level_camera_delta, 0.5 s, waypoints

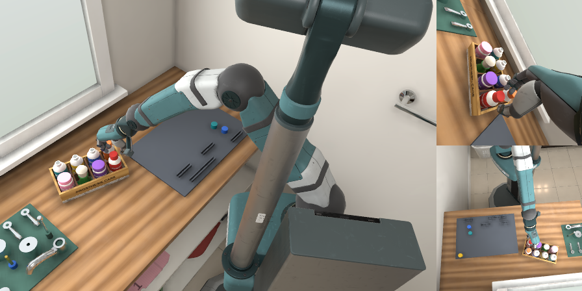R -249 883 732, 5 98 17, -97 0 26, 37, tips 14 21 124, 24 73 126, 7 73 126. Base. Camera 1013, 8 75 66, 99 -11 0

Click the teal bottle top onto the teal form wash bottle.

R657513619491549505501t500499500i500500500m500500500 B500500500
